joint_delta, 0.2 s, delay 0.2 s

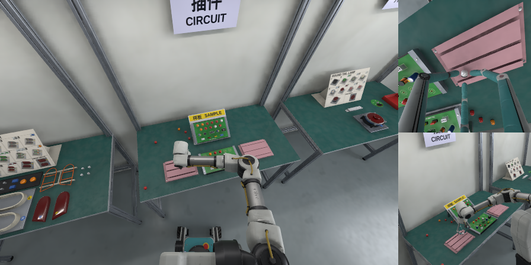R joints 75 10 -96 92 61 -84 35, 589 86 811, 20 -6 -98, 63 77 8, 32, tips 0 -22 199, 19 11 199, -19 11 200. Torso joints 366. Base. Camera 77 -3 1881, 58 0 -81, 0 -100 0

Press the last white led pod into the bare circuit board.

R527497434545448513391501t500500500i499500500m500500500 B500500500
